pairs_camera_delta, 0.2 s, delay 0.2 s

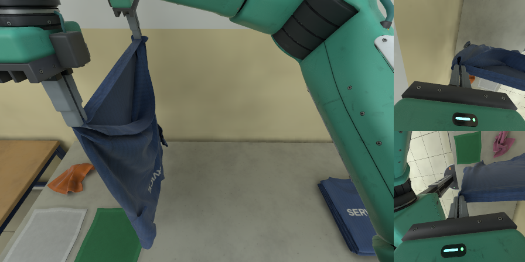R -186 -22 268, 0 81 59, -1 -59 81, 2. L -182 -298 532, 0 51 86, 0 86 -51, 4. Base. Head 0 46. Camera 1730, 0 -69 -72

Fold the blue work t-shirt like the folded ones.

R: position x=+0 y=+0 z=-1 rotation rx=-0.2 ry=+0.0 rz=+0.0 grip=-1 | L: position x=+0 y=+0 z=+0 rotation rx=+0.2 ry=+0.0 rz=+0.1 grip=-1 | base forward=+0 left=+0 turn_left=+0.0
